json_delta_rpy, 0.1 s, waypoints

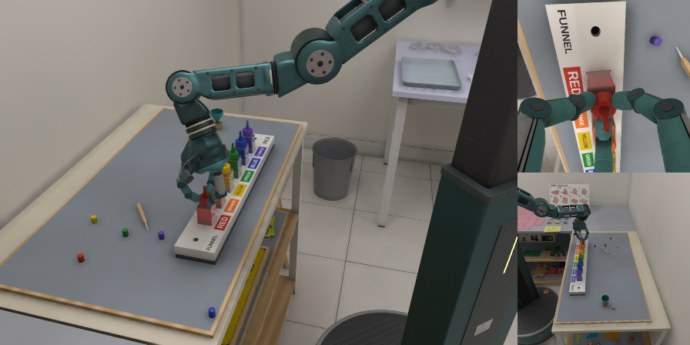R 229 474 112, 13 3 -99, 95 28 13, 21, tips 0 -19 151, 16 9 151, -16 9 151. Base. Camera -580 732 706, 76 -36 -54, -43 -90 -1

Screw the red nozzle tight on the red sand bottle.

{"arm": {"position": {"x": -0.2, "y": -0.3, "z": 1.3}, "rotation": {"roll": 0.4, "pitch": 0.0, "yaw": -39.5}, "grip": 0.13, "thumb": {"thumb_x": 0.0, "thumb_y": 29.4, "thumb_z": -18.4}, "index": {"index_x": -34.9, "index_y": -19.9, "index_z": -28.9}, "middle": {"middle_x": 35.0, "middle_y": -21.0, "middle_z": -29.9}}, "base": {"forward": -0.4, "left": 0.0, "turn_left": 0.0}}
